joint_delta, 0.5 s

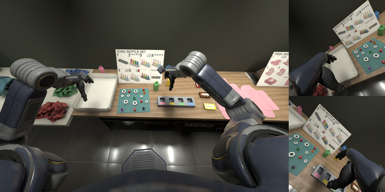R joints 48 65 -68 114 44 -95 47, 489 -179 288, 0 0 -100, 100 1 0, 82, tips 15 -3 124, 23 92 126, 6 96 125, -10 40 66, -22 39 60. L joints 66 65 -60 121 55 -98 35, 441 262 320, 0 0 -100, -100 0 0, 96, tips 15 12 123, 21 -106 124, 4 -106 125, -13 -107 122, -28 -104 102. Torso joints 720. Base. Camera 105 -5 711, 57 -4 -82, -7 -100 0

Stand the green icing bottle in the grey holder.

R403507488271480652404489t500507500i501497500m500493500r500501500l501500500 L501498498502498501500500 T501
